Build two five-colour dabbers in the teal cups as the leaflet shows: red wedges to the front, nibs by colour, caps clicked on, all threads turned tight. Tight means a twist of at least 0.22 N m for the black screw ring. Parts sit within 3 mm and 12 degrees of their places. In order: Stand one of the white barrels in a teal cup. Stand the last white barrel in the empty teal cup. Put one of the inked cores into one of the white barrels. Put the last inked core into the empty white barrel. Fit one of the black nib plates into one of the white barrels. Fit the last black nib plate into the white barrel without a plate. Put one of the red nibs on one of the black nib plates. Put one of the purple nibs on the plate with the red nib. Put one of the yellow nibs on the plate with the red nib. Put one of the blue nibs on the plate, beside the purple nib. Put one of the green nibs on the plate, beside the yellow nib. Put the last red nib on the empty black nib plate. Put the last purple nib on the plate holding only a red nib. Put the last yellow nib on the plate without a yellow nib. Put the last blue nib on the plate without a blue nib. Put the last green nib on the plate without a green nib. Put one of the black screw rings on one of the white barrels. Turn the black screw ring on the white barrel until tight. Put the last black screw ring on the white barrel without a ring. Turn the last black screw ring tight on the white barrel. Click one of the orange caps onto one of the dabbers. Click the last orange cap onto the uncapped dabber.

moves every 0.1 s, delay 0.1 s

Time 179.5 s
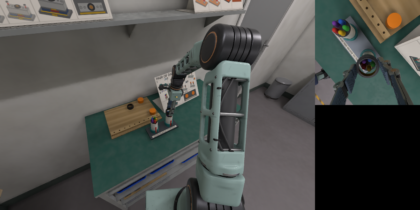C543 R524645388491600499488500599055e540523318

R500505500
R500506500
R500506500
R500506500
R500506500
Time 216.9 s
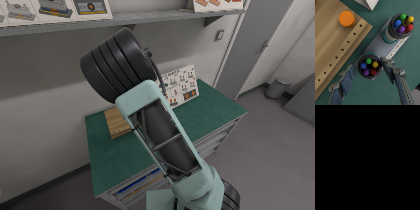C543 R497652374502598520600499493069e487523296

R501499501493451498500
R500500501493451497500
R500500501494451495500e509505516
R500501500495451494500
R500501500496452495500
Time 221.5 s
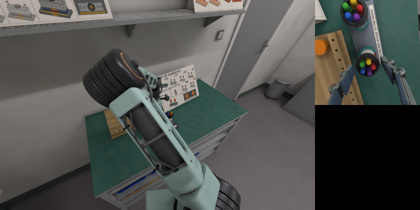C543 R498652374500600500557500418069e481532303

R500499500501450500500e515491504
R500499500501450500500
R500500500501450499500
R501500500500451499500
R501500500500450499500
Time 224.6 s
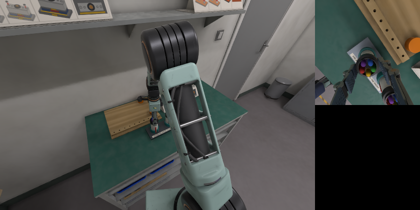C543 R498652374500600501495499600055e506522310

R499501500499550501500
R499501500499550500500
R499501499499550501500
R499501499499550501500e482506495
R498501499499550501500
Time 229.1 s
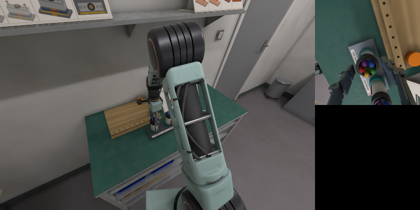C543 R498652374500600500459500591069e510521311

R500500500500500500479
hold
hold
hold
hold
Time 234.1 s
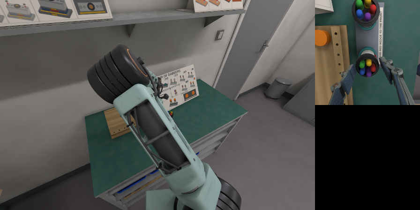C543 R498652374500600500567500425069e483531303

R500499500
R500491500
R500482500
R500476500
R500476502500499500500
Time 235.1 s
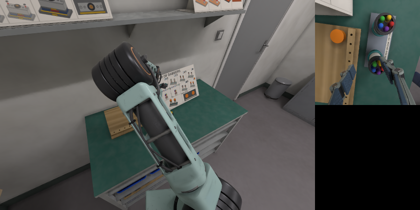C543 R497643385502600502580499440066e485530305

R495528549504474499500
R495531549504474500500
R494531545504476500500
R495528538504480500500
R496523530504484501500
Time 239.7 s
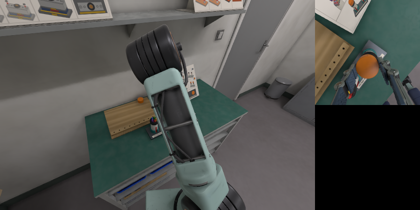C543 R523641388503600509598499480052e501524310

hold
R502500499
R503501499501500501500
R503503500
R501505500
R500507500
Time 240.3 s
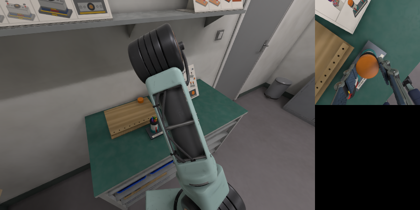C543 R524641388502600510598500480052e502524310

R500506500
R500505500
R500506500
R500506500
R500506500e495504503
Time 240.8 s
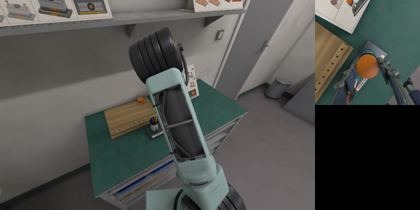C543 R524645388502600510598500480052e502525312

R500506500e495504503
R500506500e498504502
R500506500e500503502
R500508500
R500510500
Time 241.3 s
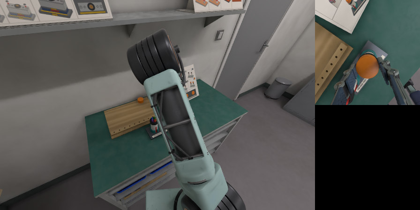C543 R524647388502599510598500480052e501526313

R500512500
R500501501
hold
hold
hold
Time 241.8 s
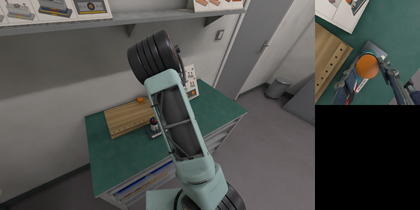C543 R524647388502600509598500480052e501526312

R500501500
hold
R500500500
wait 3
R500500500500500500513
hold
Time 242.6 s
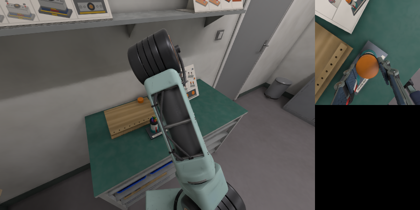C543 R524647388502600510598500480052e501526313

hold
hold
R500498500
R500490500
R499480500
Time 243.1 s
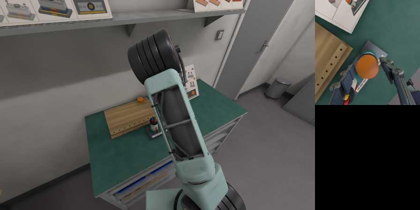C543 R524646388502600510598500480066e501526312

R498473501
R495472505500499500500
R486474514502497499500
R477480524505495499500
R467490534507492499500
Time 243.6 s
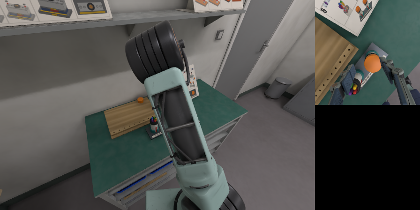C543 R520632392502599512599500483066e501522308

R463500540508491499500e485516511
R459507543508491499500
R459511542509491500500
R461515542509491501500
R462518542509491501500
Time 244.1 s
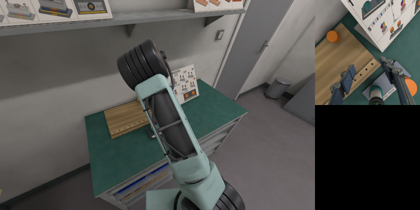C543 R500634414500596526600500500065e494531314

R461522542509490501500
R462524540510491501500
R463527539509491502500
R464529537509491502500
R468531535508492502500
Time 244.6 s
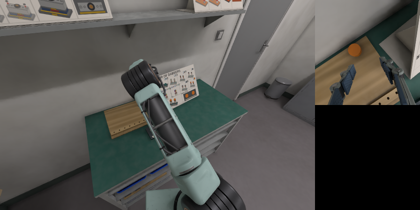C543 R479647436493592539599500517065e490548326

R471532531507493502500
R478531525506495502500
R485528517505496502500
R492521510
R496515505
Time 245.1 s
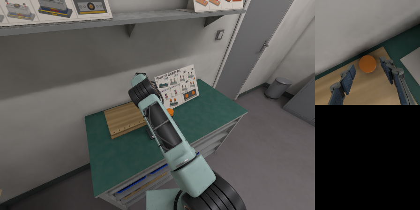C543 R467663449487587547596500527065e490568335

R499508502
hold
hold
hold
R499507503501500500500
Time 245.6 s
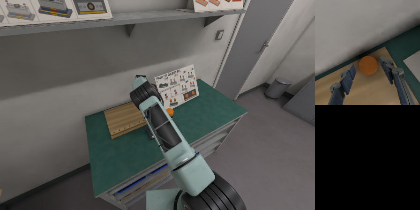C543 R467666450487587547596500527066e491571336

R498513505e498515502
R498518504501499500500
R499517502
R500516500
R500513500
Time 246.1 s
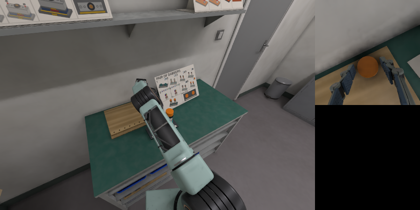C543 R466673451486586548596500528066e491577338

R500507500
hold
R500500500
hold
hold
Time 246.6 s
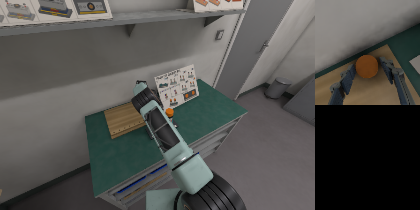C543 R466676451486586549596500528065e491580338

hold
R500499500500500500478
hold
R500500500
hold
hold
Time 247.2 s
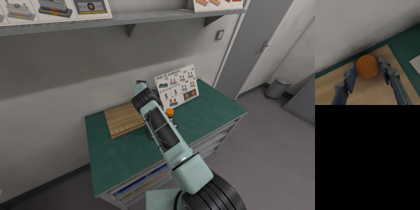C543 R466675451486586549596500528053e491580338

hold
R500496500
R500489499
R502482494
R507480484500501500500
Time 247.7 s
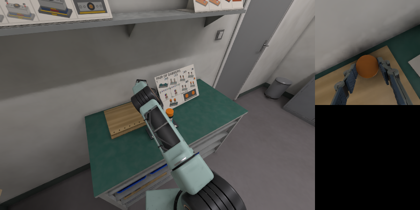C543 R466672451486586549596500528052e491578338

R511479474
R515476463499501500500
R518475455499501500500
R519475452499502499500
R520476450
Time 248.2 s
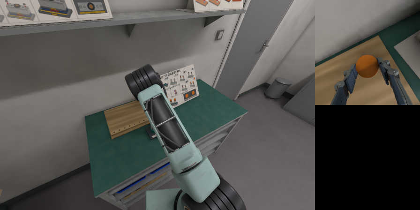C543 R473660433486586550596500526052e491551328

R521477450
R521479450498501500500
R521479450498502500500
R521479449
R521480450499502500500
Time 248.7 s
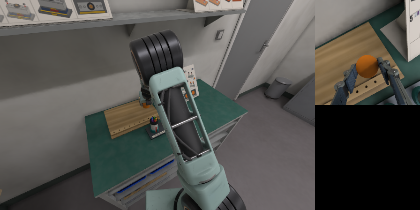C543 R484647405488586550597500524052e501526312

R521482451
R520483452
R519485456499501499500
R516489463499502499500
R512494473
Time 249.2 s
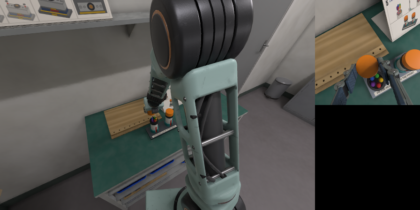C543 R494637380488586550597500522052e513510292

R509498482
R506500489
hold
hold
hold
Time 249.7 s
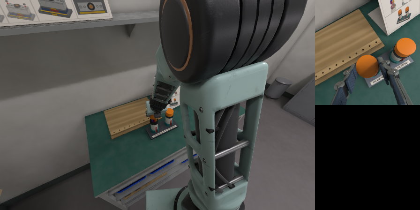C543 R497636372489586549598500521052e516507284

hold
hold
R501502500
R502505500
R502506501
R502505501
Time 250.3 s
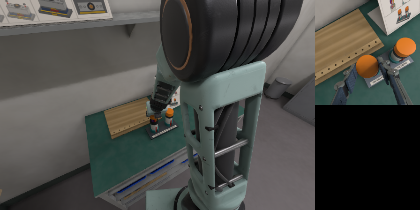C543 R497637372489586549598500521052e516507285

R501505500
R501505500
R500505500
R500506500
R500506500
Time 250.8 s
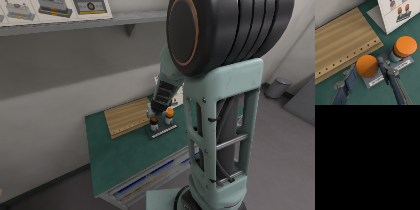C543 R498640372489586549598500521052e518508289

R500505500
R500505500
R500506500
R500506500
R501506500
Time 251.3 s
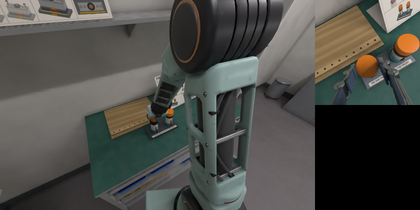C543 R498643372489586549598500521052e519509292

R501506500
R500505500
R500505500
R500507500
R500510500
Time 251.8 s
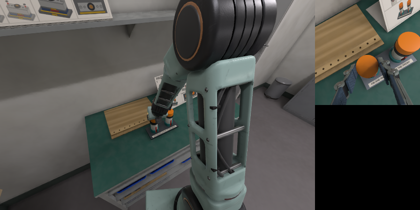C543 R498646373489586550598500521052e521510296

R500512500e503505511
R500500501500500500500e498499498
R500499500499500499500e493499495
Re494500498
hold
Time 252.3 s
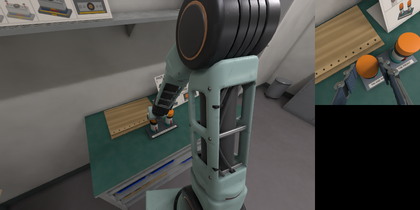C543 R498646372488586550598501521053e522510295

hold
hold
R500500499500500500513
hold
hold
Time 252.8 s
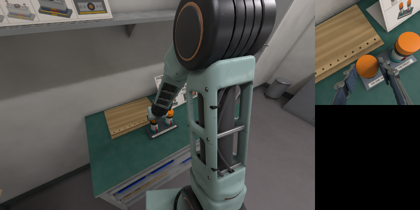C543 R498646372489586550598500521052e521510295

hold
R500497500
R500489500
R499482500
R499480500
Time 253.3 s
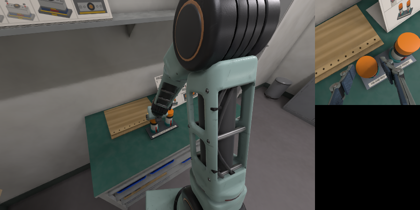C543 R498644372489586550598500521066e521509293

R499484500
hold
R500498500
hold
R500500500500500500460
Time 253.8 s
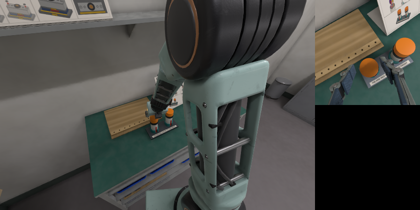C543 R498637372489586550598500521066e517507285

R500501500500500500460
R501501500500500500460
R501500500500500500460
R500500500500500500467
R499500500
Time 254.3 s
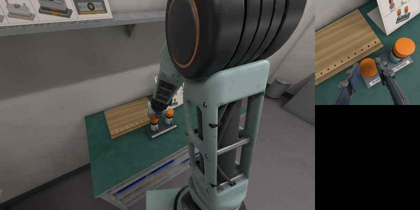C543 R498637372489586550598500521033e517507286

hold
hold
R500501501
R499505504
R498507505
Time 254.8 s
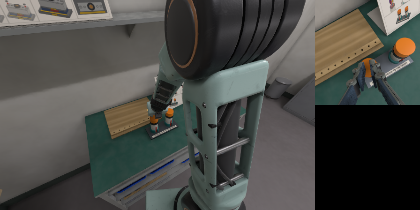C543 R498638372489586550598500521014e517507286

R499505503
hold
hold
hold
hold
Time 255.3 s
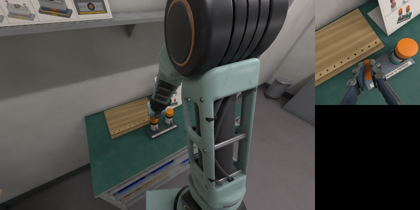C543 R497640374489586550598500521014e517508289

R501503500
R501505501
R501506501
R500506500
R500506500
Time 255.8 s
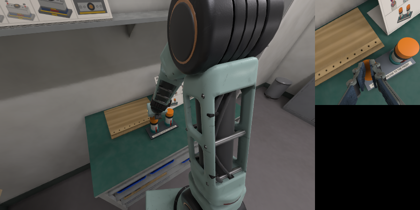C543 R498641374489586550598500521014e518508291

R500508499
R500510500
R500512499
R500514499
R500501501499500500500
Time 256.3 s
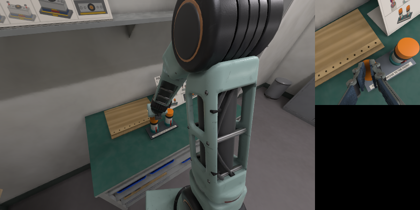C543 R497642375489585551598500521014e520509294

hold
R499502501
hold
hold
hold
R499501499499500500500
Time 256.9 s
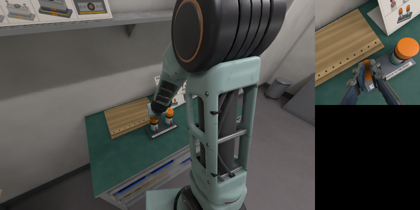C543 R498642374489586551598500521014e520508292

R499500499
R499499500
R500498500
R499491500
R500483499500500500540
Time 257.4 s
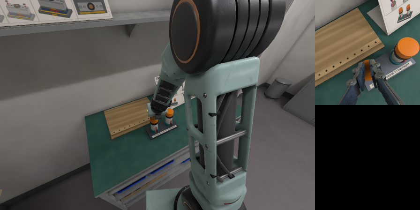C543 R497641374489586550598500521014e519508291

R500476495500500500540
R502472491500500500540
R503473488500500500540
R505477488500500500532e510492473
R505480488e517493478
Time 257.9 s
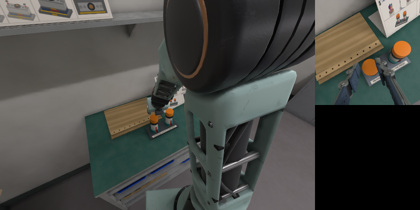C543 R498629371488586550598501522048e517504276

R505481488499501499500e525494481
R504483487
R505486489
R504489491
R504488492
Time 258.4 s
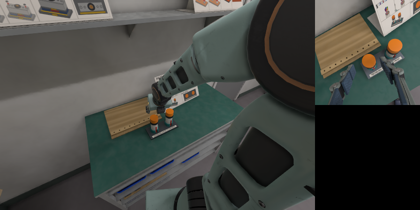C543 R500619364489586549598501522066e533502267

R503490491
R503493491
R502497494
hold
hold
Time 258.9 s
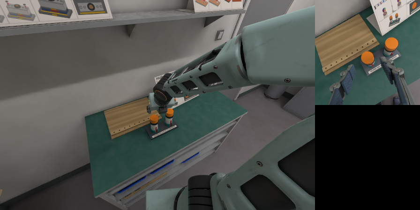C543 R502615360489586550598501521066e546502264

hold
hold
hold
hold
hold
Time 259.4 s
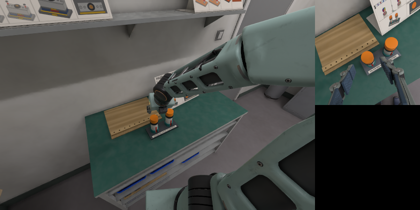C543 R502615360489586549598500521066e546502264

hold
hold
hold
hold
hold
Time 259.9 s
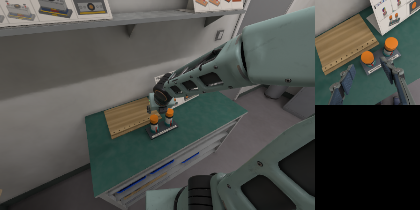C543 R502615360489586549598500521066e546502264

done
